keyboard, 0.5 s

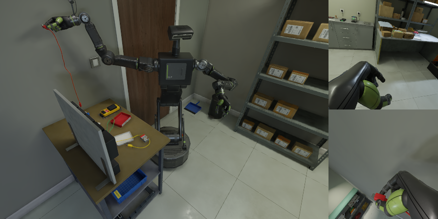R -679 189 1028, -39 26 -89, -92 0 40, 4, tips 17 33 124, 16 59 126, 7 45 62, -10 44 56, -22 42 50. L 409 668 856, -41 70 -58, -82 0 58, 19, tips 15 -23 124, 15 -71 125, 7 -44 74, -10 -40 66, -22 -39 59. Base. Camera 909, 2 60 80, 100 -3 0

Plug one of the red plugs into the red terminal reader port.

R> x4 L> x1
